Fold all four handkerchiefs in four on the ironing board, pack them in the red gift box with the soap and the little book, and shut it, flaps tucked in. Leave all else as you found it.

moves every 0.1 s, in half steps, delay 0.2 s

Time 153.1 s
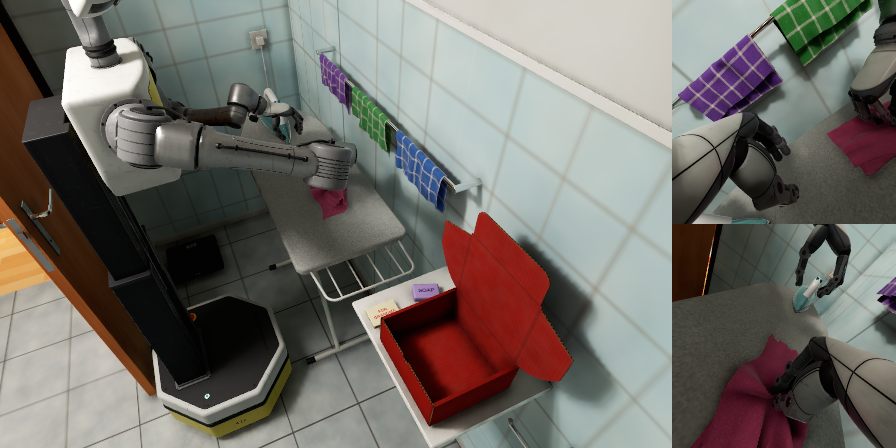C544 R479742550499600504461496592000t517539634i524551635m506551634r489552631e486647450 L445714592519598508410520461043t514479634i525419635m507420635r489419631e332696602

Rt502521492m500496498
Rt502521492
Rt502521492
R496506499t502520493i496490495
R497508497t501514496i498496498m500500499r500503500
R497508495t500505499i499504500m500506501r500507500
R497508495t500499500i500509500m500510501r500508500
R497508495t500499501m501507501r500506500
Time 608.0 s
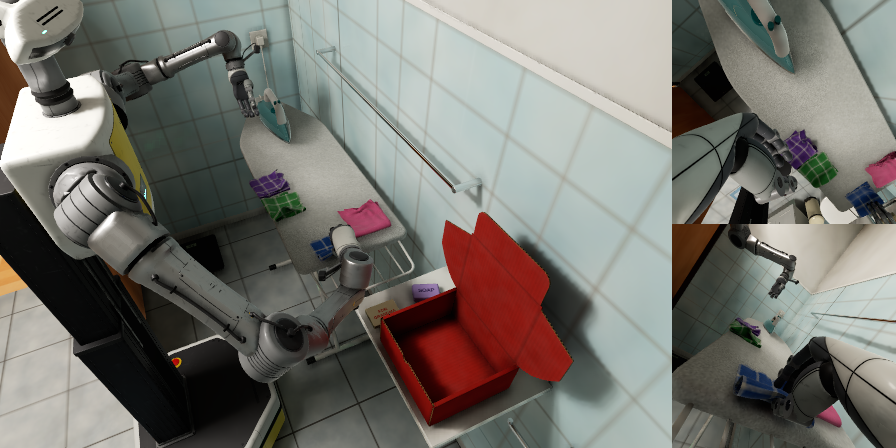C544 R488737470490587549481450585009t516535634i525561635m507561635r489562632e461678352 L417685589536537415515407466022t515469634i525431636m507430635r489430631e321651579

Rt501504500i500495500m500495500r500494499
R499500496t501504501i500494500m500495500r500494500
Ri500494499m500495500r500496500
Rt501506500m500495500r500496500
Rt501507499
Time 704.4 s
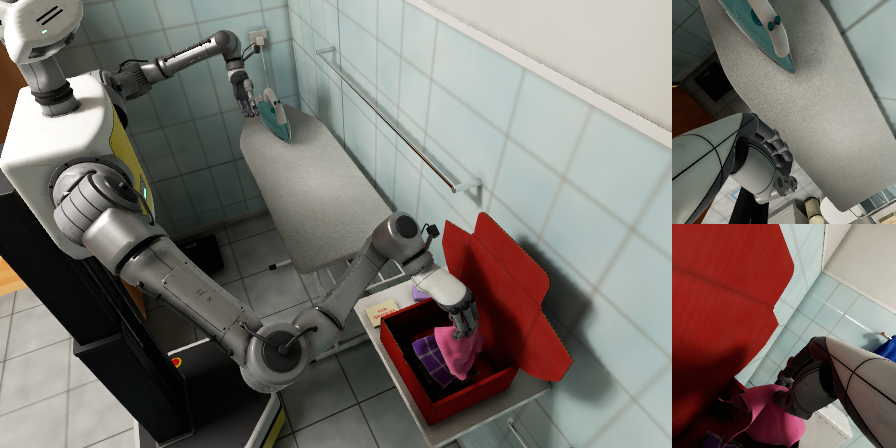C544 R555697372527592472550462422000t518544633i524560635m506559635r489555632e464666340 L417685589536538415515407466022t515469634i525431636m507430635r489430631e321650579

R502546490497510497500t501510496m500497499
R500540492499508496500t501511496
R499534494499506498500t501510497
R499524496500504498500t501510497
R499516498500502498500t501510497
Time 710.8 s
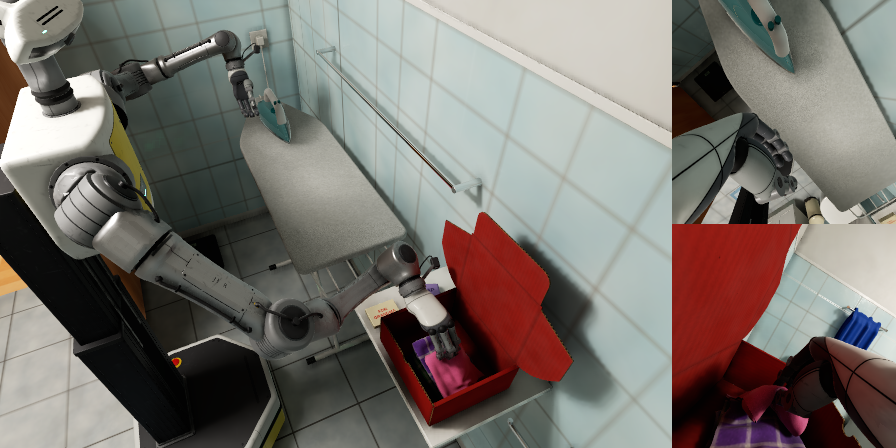C544 R552727379529587461530453417000t518545633i525560635m506559635r489554632e461681361 L417685589536537415515407466022t515469634i525431636m507430635r489430631e321651579

R489512514512490509500t501511496
R489510510510490509500t501511496
R492508508508490508500t501511496
R493504504507492506500t501511496
R495504503507494504500t501511496
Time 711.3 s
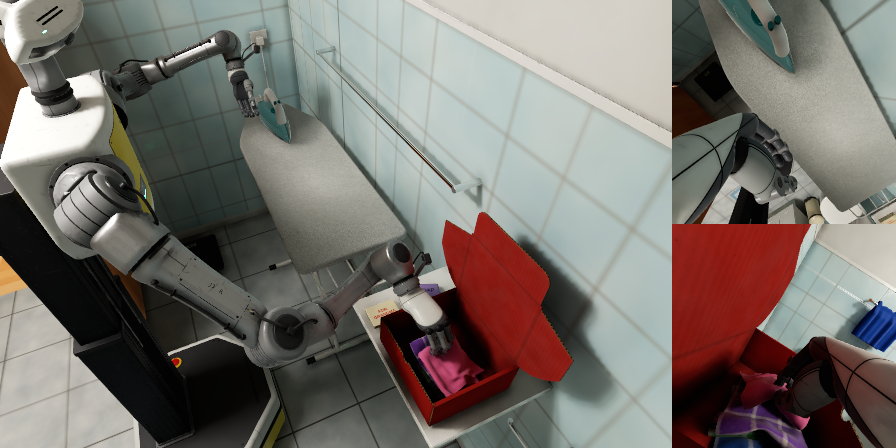C544 R549730384524593473542465417000t518545633i525560635m506558635r489554632e459682357 L417685589536537415515407466022t515469634i525431636m507430635r489430631e321651579

R496504501505496503500t501511496
R496504499503498503500t501511496
Rt501511496
Rt501511496
R499500498t501511496
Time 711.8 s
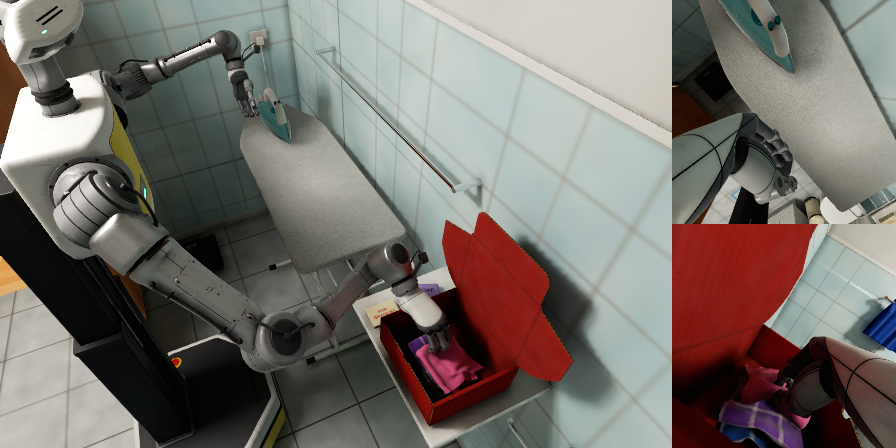C544 R548731385522595477546469417000t518545633i525560635m506558635r489554632e459682356 L417685589536537415515407466022t515469634i525431636m507430635r489430631e321651579

Rt501511496
Rt501511496
Rt501511496
R496502499502498500500t501511496
R496502501t501511496
R496500501503498503500t501511496
R493500504505498503500t501511496
R493500504507496504500t501511496
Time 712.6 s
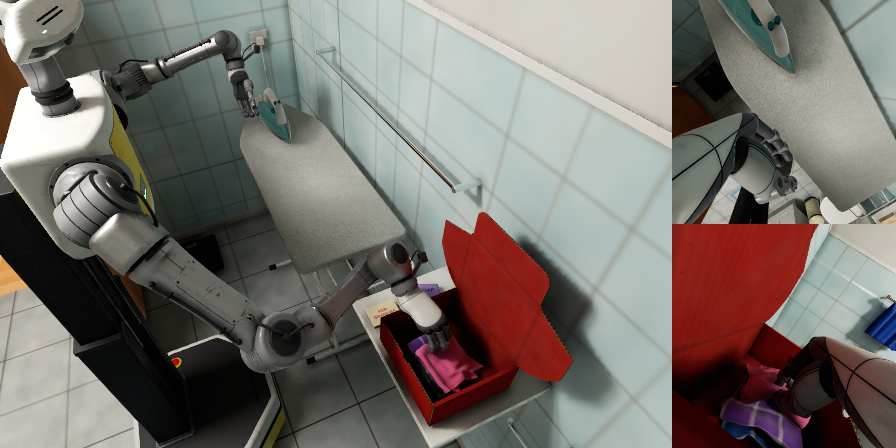C544 R548731386522595479547471417000t518545633i525560635m506558635r489554632e459682355 L417685589536537415515407466022t515469634i525431636m507430635r489430631e321651579

R493502504507496504500t501511496
R496500501507496504500t501511496
R498500500505498503500t500508497i499493498m500498499r500501500
Rt500502499i499497499m500500499r500504500
R499502498504500501500t499493501i500504500m500505500r500508500
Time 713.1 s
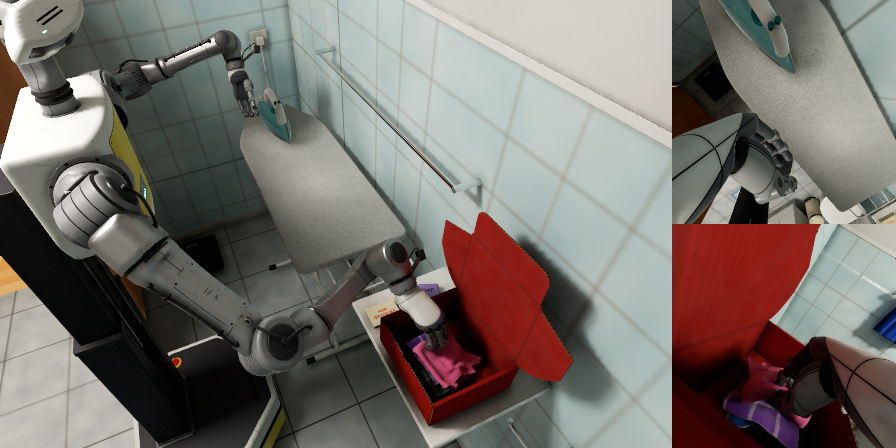C544 R547731388519597485550477417000t518545633i525560635m506558635r489554632e458682354 L417685589536537415515407466022t515469634i525431636m507430635r489430631e321651579

Rt499496501i500502500m500502501r500506500e513492515
Rt499493501i500505500m500505501r500507500
R499500496502500500500t500497500i500502500m500502500r500503500
Rt499495500i500504500m500505500r500505500
R499500496501500502500t500499500i500501500m500501500r500501500
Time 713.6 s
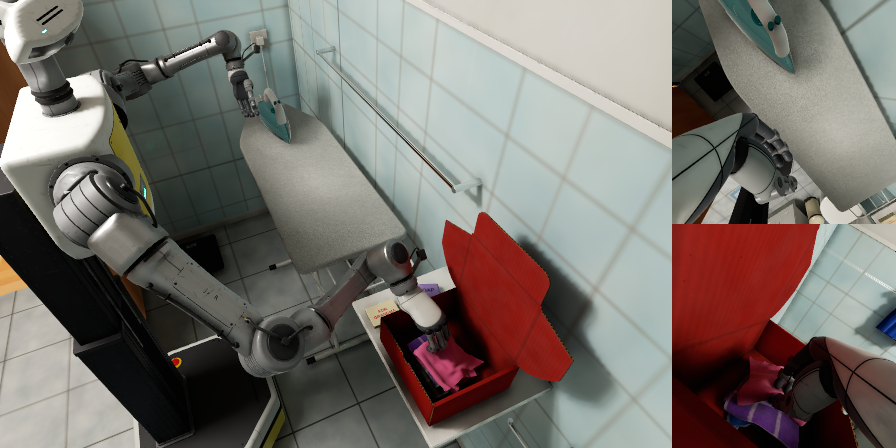C544 R547731388519597487551479416010t516537634i525564635m506564635r489564631e458681353 L417685589536538415515407466022t515469634i525431636m507430635r489430631e321651579

Rt499497500i500504500m500504500r500504500
R499500496502500500500t500499500i500501500m500501500r500502500
R499500498504500501500t499496500i500504500m500504500r500505500
R497500497505500503500t500499500i500501500m500501500r500501500
R496496499507498506500t499496500i500504500m500504500r500504500
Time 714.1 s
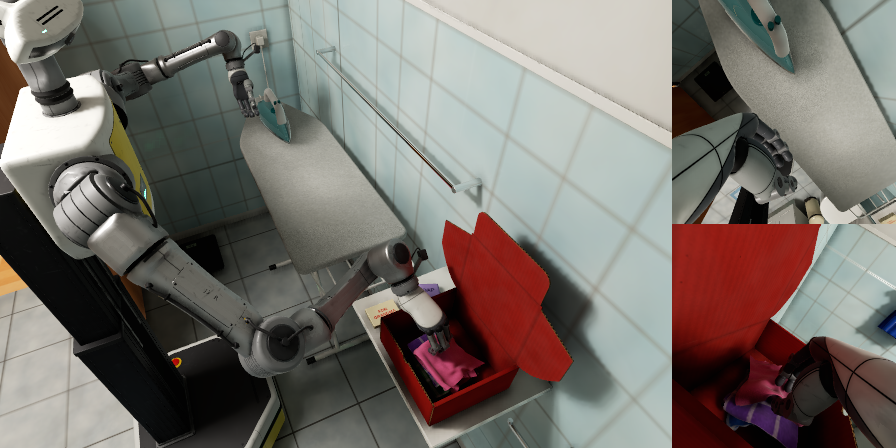C544 R547731388517598488551481416018t516534634i525567635m506568635r489569631e458681352 L417685589536537415515407466022t515469634i525431636m507430635r489430631e321651579

R496490501509496506500t500499500i500501500m500501500r500501500
R495480505509496506500t499496500i500504500m500504500r500504500
R492474508508494508500t500499500i500501500m500501500r500501500
R492466506506490510500t499496500i500504500m500504500r500504500
R493458504506484508500t500499500i500501500m500501500r500501500
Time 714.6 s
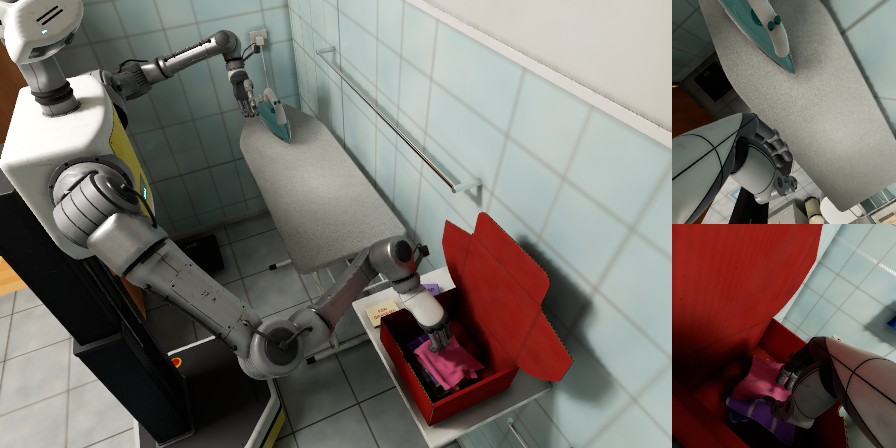C544 R546727390512599495555490417026t515530634i525572635m506572635r489573631e459680350 L417685589536537415515407466022t515469634i525431636m507430635r489430631e321651579

R491452502505482505500t499496500i500504500m500504500r500504500
R489452502505482505500t500499500i500501500m500501500r500501500
R488458507503478507500t499496500i500504500m500504500r500503500
R485462511499472506500t500499500i500501500m500501500r500501500e516476493
R481466518497470503500t499496500i500504500m500504500r500504500
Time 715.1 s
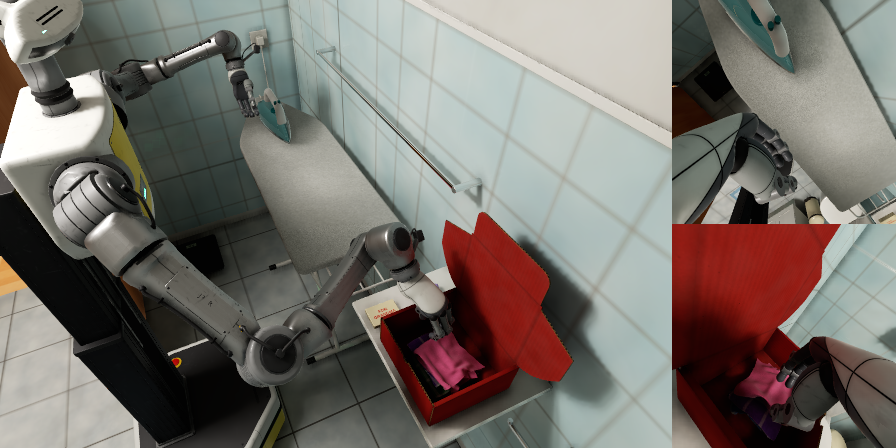C544 R543715392506600500568496427033t515526634i525576635m506576635r489576631e459675344 L417685589536537415515407466022t515469634i525431636m507430635r489430631e321651579

R477468521497470503500t500499500i500501500m500501500r500501500
R476474525497472503500t499496500i500504500m500503500r500503500
R476478523498476501500t500499500i500501500m500501500r500501500
R481484520500480502500t499496500i500503500m500503500r500504500
R484488517500484502500t500499500i499500500m500501500r500501500
